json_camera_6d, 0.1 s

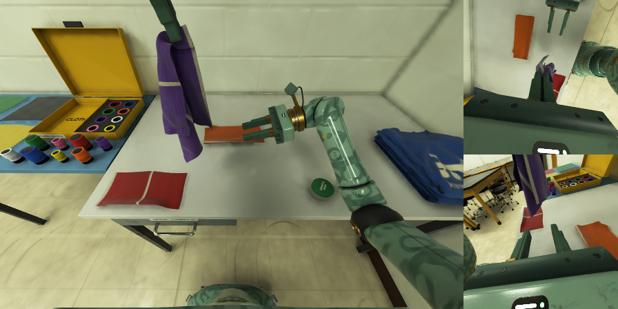R 45 -68 456, -95 20 24, 1 -75 66, 41. L -102 -219 274, 21 49 85, 1 86 -50, 2. Base. Head 0 49. Camera 1300, 0 -66 -75
{"right": {"position": [0.045, -0.068, 0.456], "rotation": [-0.314, -0.629, -0.711, 0.005, -0.750, 0.661], "gripper": 0.041}, "left": {"position": [-0.102, -0.219, 0.274], "rotation": [0.978, -0.113, -0.173, 0.010, 0.864, -0.503], "gripper": 0.002}, "base": [0.000, 0.000, 0.000], "head": [0.000, 0.849]}

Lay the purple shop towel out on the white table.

{"right": {"position": [0.037, -0.072, 0.454], "rotation": [-0.310, -0.627, -0.715, 0.005, -0.753, 0.658], "gripper": 0.041}, "left": {"position": [-0.102, -0.219, 0.274], "rotation": [0.978, -0.114, -0.173, 0.012, 0.864, -0.503], "gripper": 0.000}, "base": [0.000, 0.000, 0.000], "head": [-0.002, 0.849]}
